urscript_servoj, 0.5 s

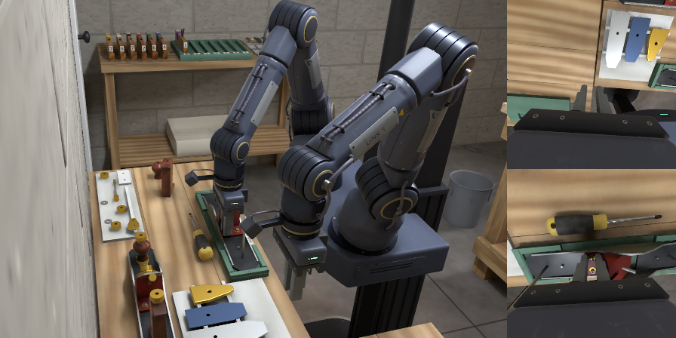R joints -58 48 -27 107 5 41 33, 365 29 900, 0 -2 -100, 0 -100 2, 14. L joints -3 5 -29 105 -18 63 -19, 353 407 1030, 0 0 -100, 0 -100 0, 17. Torso joints 527. Base. Camera 651 1018 1612, -29 -83 -47, -95 30 6
servoj([-1.0112, 0.8451, -0.4634, 1.8740, 0.0815, 0.7099, 0.5800]) # right
rq_move(222) # right
servoj([-0.0582, 0.0851, -0.5139, 1.8265, -0.3057, 1.1062, -0.3288]) # left
rq_move(216) # left
set_torso([0.527])
set_base([0.000, 0.000, 0.0000])

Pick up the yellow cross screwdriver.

servoj([-1.0454, 0.7760, -0.4847, 1.8506, 0.0606, 0.8054, 0.5968]) # right
servoj([-0.0586, 0.0839, -0.5137, 1.8271, -0.3063, 1.1064, -0.3282]) # left
set_base([0.000, 0.000, -0.0004])
